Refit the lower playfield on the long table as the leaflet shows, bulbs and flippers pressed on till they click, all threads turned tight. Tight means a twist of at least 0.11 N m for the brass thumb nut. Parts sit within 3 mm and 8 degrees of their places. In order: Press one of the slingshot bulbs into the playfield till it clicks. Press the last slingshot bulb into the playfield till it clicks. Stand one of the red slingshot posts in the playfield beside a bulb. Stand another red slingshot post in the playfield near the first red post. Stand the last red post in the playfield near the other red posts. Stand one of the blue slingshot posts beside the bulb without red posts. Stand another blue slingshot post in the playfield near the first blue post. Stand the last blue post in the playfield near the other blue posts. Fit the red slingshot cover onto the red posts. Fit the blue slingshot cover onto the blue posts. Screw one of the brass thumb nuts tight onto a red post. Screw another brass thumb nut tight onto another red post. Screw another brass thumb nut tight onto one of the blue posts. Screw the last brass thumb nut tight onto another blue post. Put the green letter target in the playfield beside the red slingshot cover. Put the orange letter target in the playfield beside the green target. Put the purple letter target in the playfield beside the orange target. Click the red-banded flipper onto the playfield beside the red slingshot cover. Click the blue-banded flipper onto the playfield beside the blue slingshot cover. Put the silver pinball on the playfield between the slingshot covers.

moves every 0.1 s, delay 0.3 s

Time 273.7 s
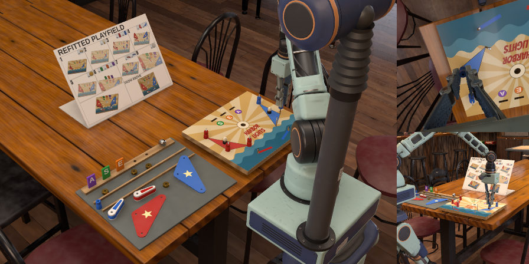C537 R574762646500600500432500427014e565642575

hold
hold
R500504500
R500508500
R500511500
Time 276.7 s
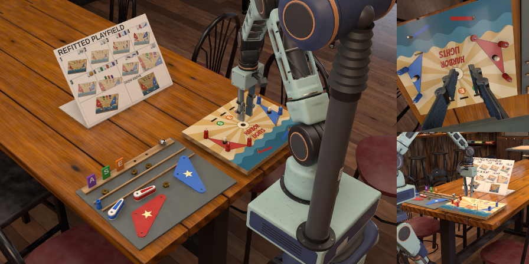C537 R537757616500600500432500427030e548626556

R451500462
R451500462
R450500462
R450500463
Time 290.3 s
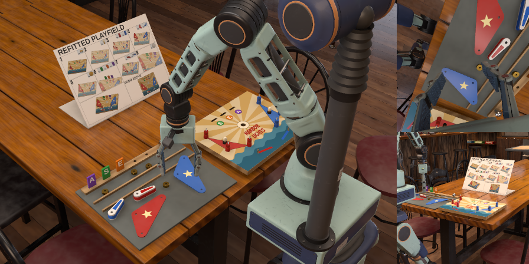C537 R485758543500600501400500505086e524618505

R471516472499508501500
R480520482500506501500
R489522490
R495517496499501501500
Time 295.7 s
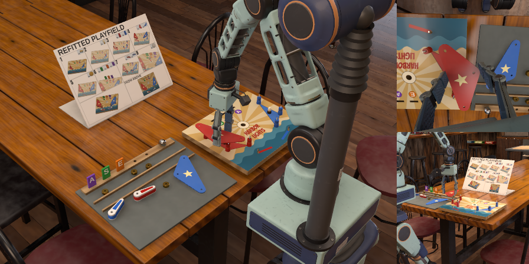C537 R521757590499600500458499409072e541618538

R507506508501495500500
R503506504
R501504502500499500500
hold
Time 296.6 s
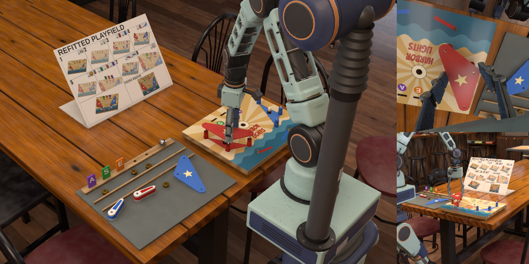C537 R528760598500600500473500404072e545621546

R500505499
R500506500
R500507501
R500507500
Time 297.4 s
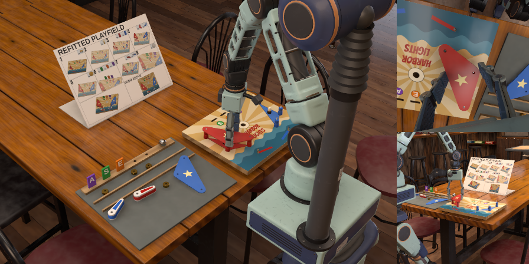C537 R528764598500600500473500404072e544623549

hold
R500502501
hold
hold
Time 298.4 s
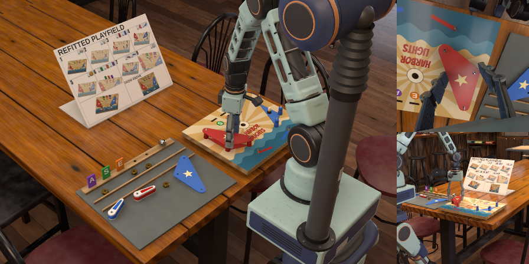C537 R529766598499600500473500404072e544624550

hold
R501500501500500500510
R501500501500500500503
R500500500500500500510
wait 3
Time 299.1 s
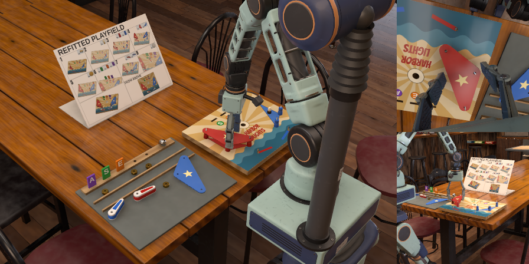C537 R529766598499600500473500404080e544624550

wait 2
R500493500
R499486499500499500500
R495483496500492500500
R490485492500484500500
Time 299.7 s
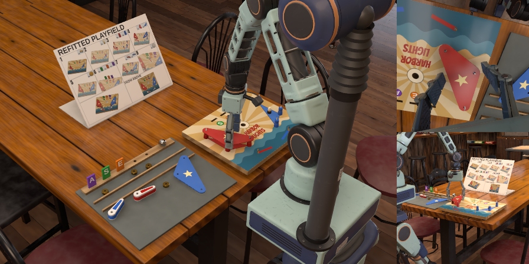C537 R529766598500600500474500404085e544624550

R483490487500474500500
R477494483500465500497
R474498480500461500500
R473499480500460500500
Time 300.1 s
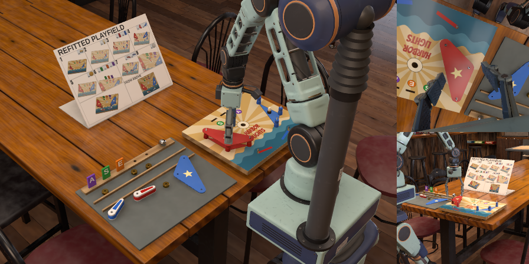C537 R526759596499600500491500400085e546620545

R473500480500459500500
R473500479500459500500
R473500479500460500500
R474500481499461500500
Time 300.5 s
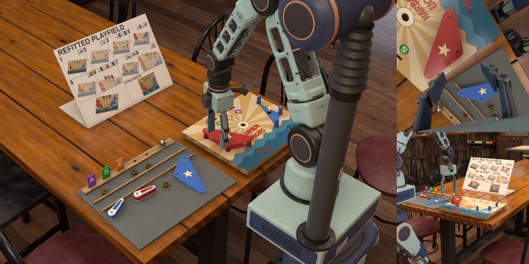C537 R514758587500600500549501413082e546618543

R479500485499468500500
R484500488500475501500
R487501490500480501500e495501498
R488501491500483500500e494502499
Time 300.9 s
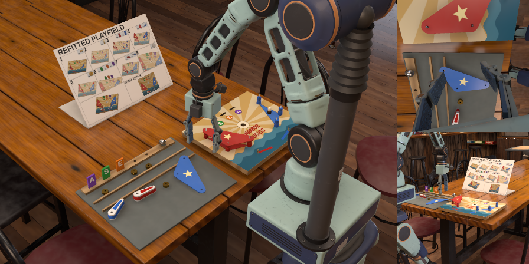C537 R503758578500600500590500456082e544618542

R488502492500483500500e496502502
R489504492500483500500
R488506491500483500500
R489508491500484500500
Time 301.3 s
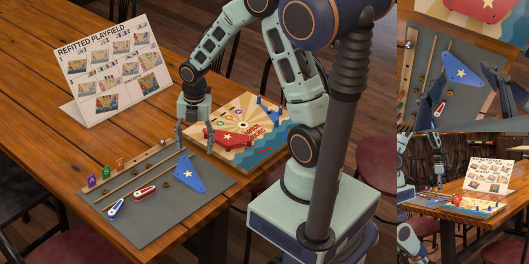C537 R497758573500600500599500486082e542619542

R490511492500485501500
R492514494500487501500
R494517496500491500500
R496518497500495500500
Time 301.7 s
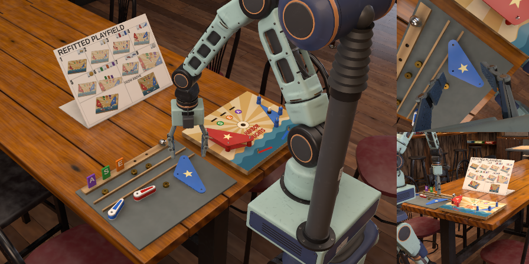C537 R492761569500600500599500512082e540621543

R498515498500497500500
R500510499
R500505500
hold
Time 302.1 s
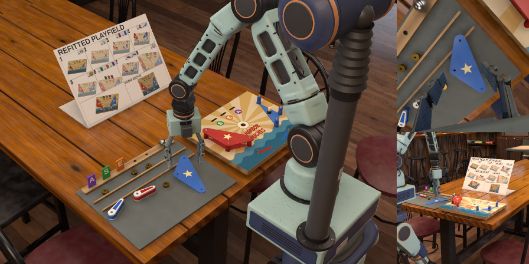C537 R490768568500600500597500524082e536625547

hold
hold
R500505502
R500512503
R500516503
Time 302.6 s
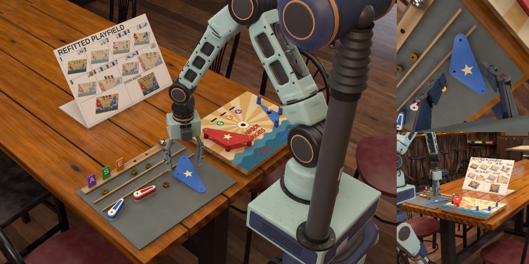C537 R490770567500600500597500525082e534627548

R500516501
R500512500
R500508500
hold
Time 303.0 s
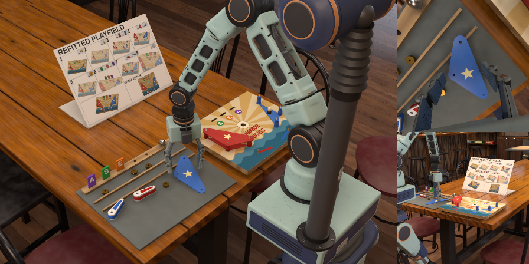C537 R490775568500600500597500524082e532630550

R500501500
R500500500500500500485
hold
hold
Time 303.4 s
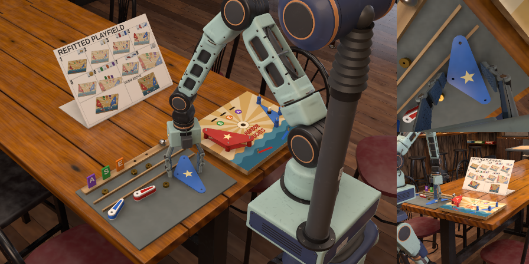C537 R490779569500600500597500524082e530632551

hold
hold
R500501500500500500492
hold
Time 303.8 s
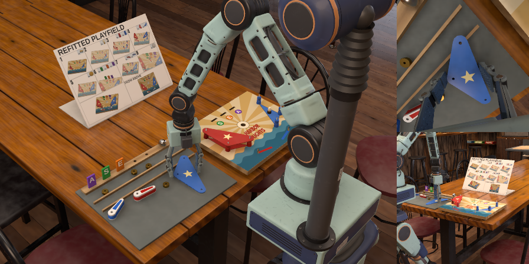C537 R490778569500600500597500524074e530632551

hold
R500494500
R501485500
R502469501500502500500
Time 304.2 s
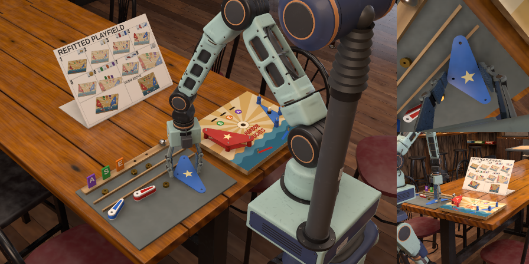C537 R490778569500600500597500524073e530632551

R505458504500506500500
R514460512500515500500
R524469521499526500500
R530481528499535501500
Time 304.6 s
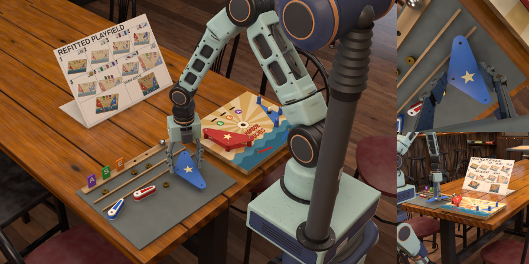C537 R490771569499600501597501523073e534627548

R535492532500540501500
R536499533500541500500e508498501
R536500533500541500500e505500503
R536500533500541500500
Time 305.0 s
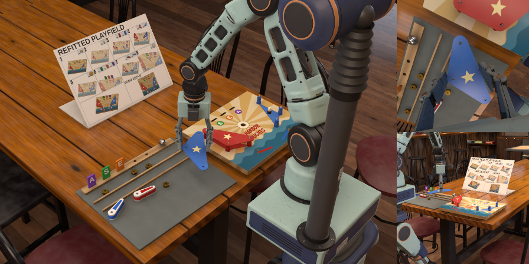C537 R499757577498600500599502487073e545619544

R537500533501541501500
R537501533500541501500
R536500532500541501500
R536500533500541500500
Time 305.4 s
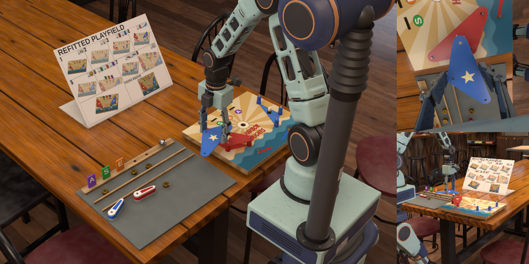C537 R515757592498600501572502430073e549619546

R536500533500540500500
R536501532500540501500
R536500532500541502500
R536500532500541501500
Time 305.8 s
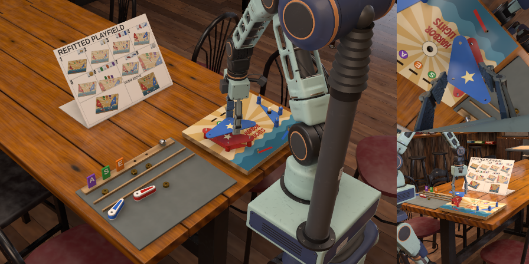C537 R531757607497600502516502401073e552621551

R534500531500538501500
R527501525500531501500
R521500519500524501500
R516500514500519500500
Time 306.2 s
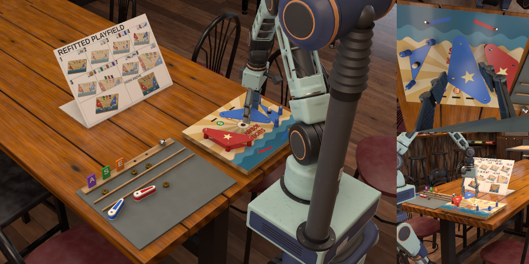C537 R547757622496600503455501411073e554625557

R514500512500516500500
R515501514500516501500
R515502514500517501500e500510509
R516502514500517501500e499510509
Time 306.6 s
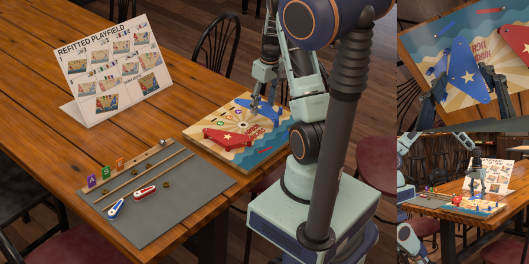C537 R556757631496600503423499436073e555629562

R513503513500516501500
R513504512500515501500
R512505510500513500500
R508505507500510500500
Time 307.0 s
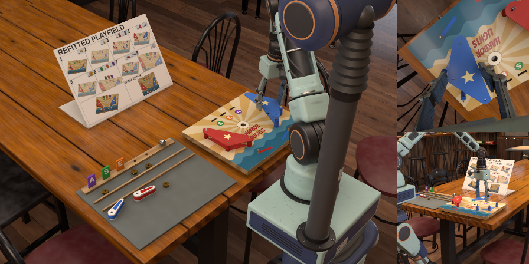C537 R563758637496600504410498457073e555634566

R506507506500507500500
R504507504500504500500
R503507502500502500500
R501504500501501500500
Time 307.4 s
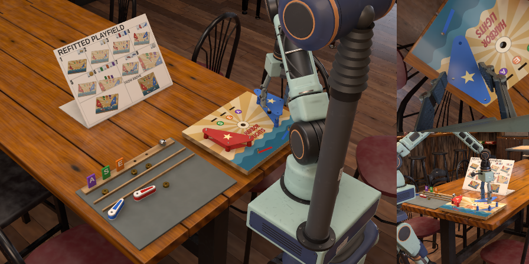C537 R568760642496600504403497476073e556637570

R500501500
R499499500500500500500
hold
R500500500
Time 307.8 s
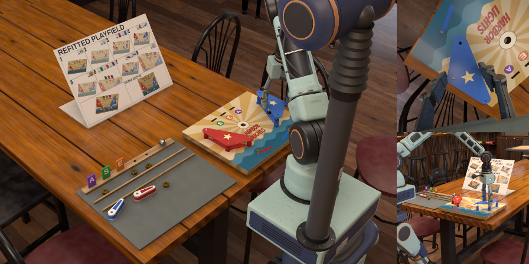C537 R569763643496600504402497481073e556639571

hold
R500501501
R500502502
R500504501
R499505500
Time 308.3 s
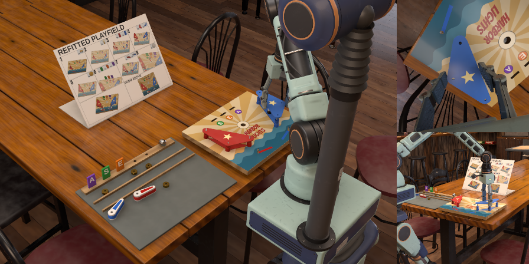C537 R569762643496600504402497481073e556639571

R499506500
R500506500
R500506500
R500506500
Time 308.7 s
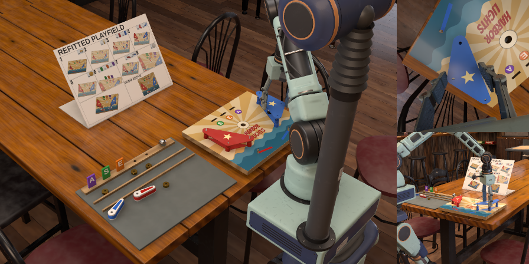C537 R569764643496600504402497481073e556641572

R500506500
R500505500
hold
hold
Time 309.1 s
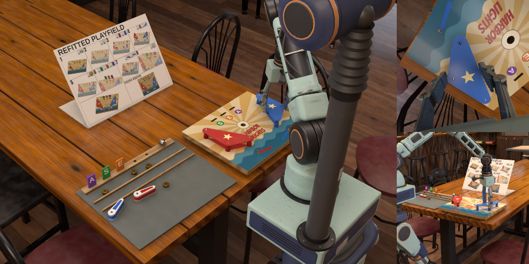C537 R569767643496600504402497481073e556642573

R499502499
hold
hold
R499502498
R498502498
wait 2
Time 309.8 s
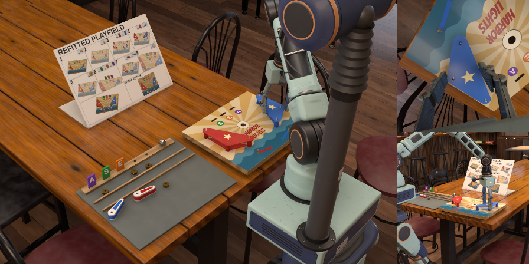C537 R569767643496600505402497481073e556642574

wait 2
R499501499
hold
R499500499499500500510
R499500499499500500503
R500500500500500500512
hold
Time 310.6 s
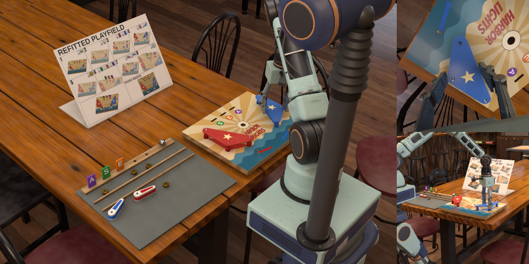C537 R569767643496600505402497481073e556642573

R500500500
hold
hold
hold
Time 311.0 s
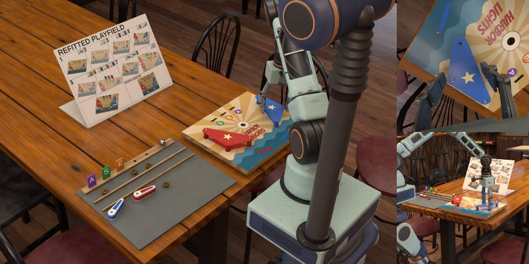C537 R569768643496600504402496481087e556642573

R500500501
hold
R501500501
R501499500500500500480
hold
R500500500
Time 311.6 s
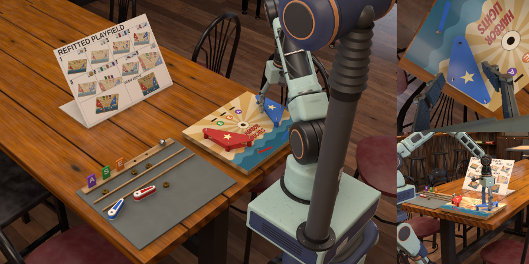C537 R569768643496600504402496481087e556642573

hold
hold
hold
R499501500500500500491
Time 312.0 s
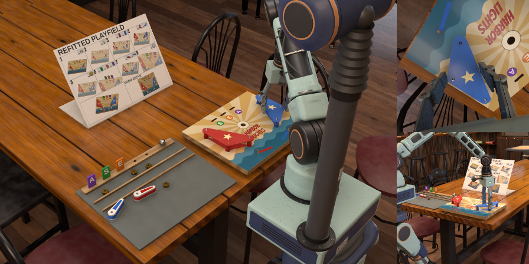C537 R569767643496600504402496481074e556642573

hold
R500502500
hold
hold
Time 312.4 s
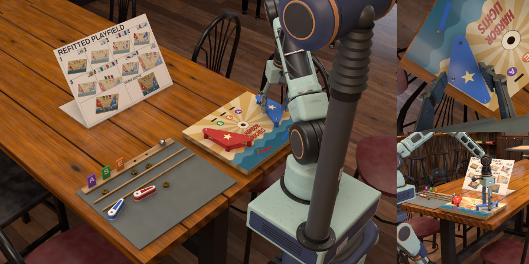C537 R569767643496600504402497481073e556642573

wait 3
R501502500
hold
hold
R502502500
hold
R502502500
hold
hold
R501501500
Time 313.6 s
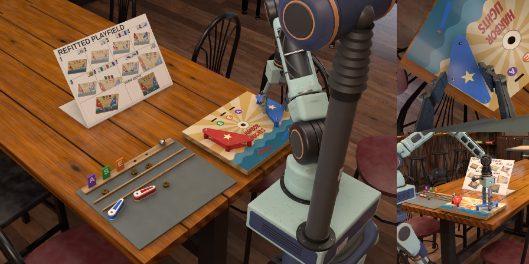C537 R569767643496600505402497481073e557642573

hold
hold
R501501500500500500510
R501501500500500500503
R501501500500500500513
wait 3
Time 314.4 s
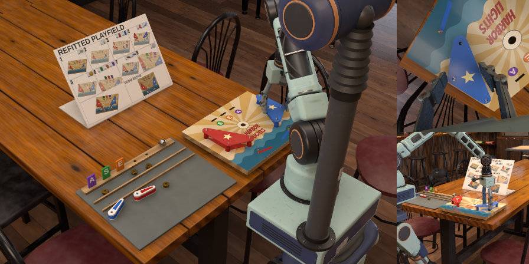C537 R569767643496600505402497481078e557642573

hold
hold
R500493500
R499485500
R497480497500499500500
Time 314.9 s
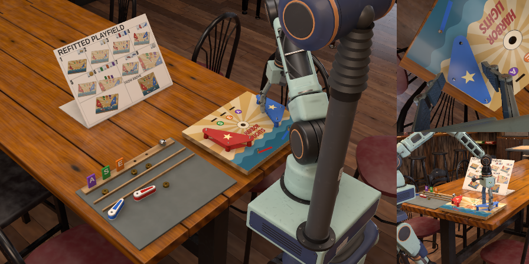C537 R569767643496600505402497481086e557642574

R492480492499498500500
R481483483499496500500
R469489471500494499460
R460494463500493499460
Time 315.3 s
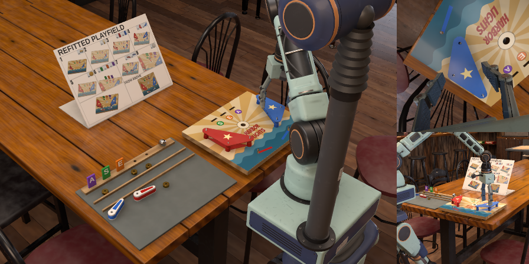C537 R569761642495600505402496480086e557639571

R456497459499492499460
R456500459499492499460
R454500458499491499463
R455500459499491499500e481489473
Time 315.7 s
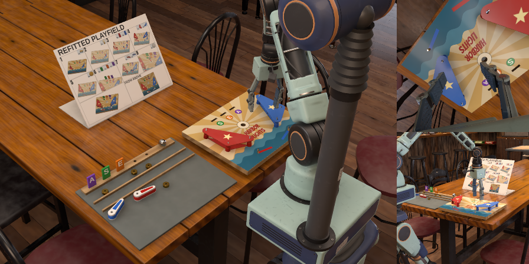C537 R554756629496600504404497471075e551630561

R456500459499491500500e482490474
R455500459499492500500
R456499460499492499500
R455500459499491499500
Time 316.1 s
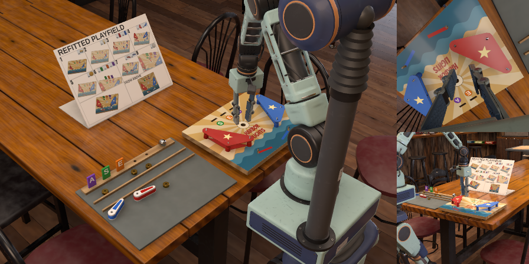C537 R534757610497600503409499458032e543623549

R455500459499491500500
R456500459499492500500
R456500459499492500500
R455500458499491499500
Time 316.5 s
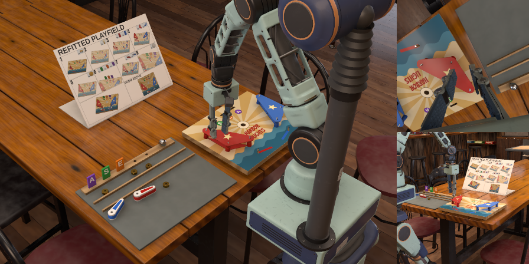C537 R515756591498600502415500447032e536620537

R455500459499491499500
R457503461499492500500
R460507464499493500500
R467513470499494500500
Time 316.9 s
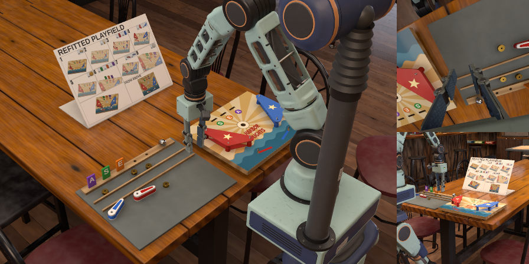C537 R495756572499600502423500436032e530619527

R474517476499495500500
R483520484499496501500
R491520492
R496515498
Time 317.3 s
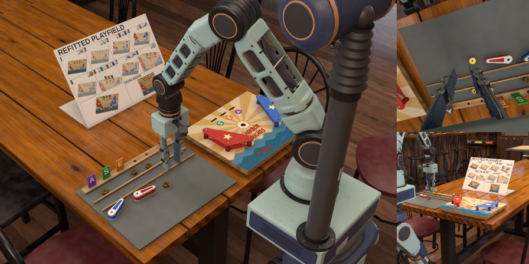C537 R479760557500600500430500429032e522622520

R499510500
hold
R501501500
hold
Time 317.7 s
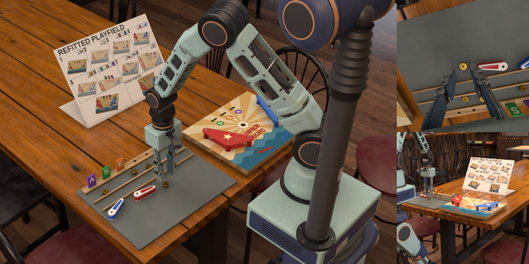C537 R475768554500600500432500427032e516627521

R500500500
R500501500
R500506499
R500511498
R500515499
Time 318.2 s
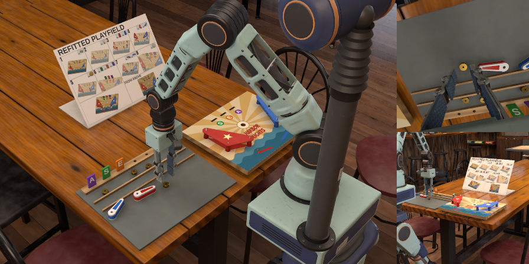C537 R476769554499600500432499427032e516627521

R500516499
R499512500
R500507500
R500503500
